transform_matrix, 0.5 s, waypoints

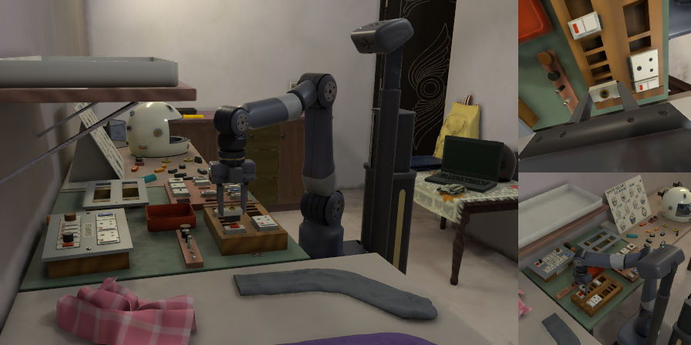R 391 205 77, 0 0 -100, -100 -3 0, 47. Base. Camera 614 1330 462, -24 -94 -25, -97 25 1
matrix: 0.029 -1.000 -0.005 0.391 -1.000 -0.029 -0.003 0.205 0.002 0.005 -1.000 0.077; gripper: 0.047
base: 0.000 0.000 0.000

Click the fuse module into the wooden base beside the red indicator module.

matrix: 0.037 -0.999 -0.003 0.391 -0.999 -0.037 0.007 0.205 -0.007 0.003 -1.000 0.054; gripper: 0.038
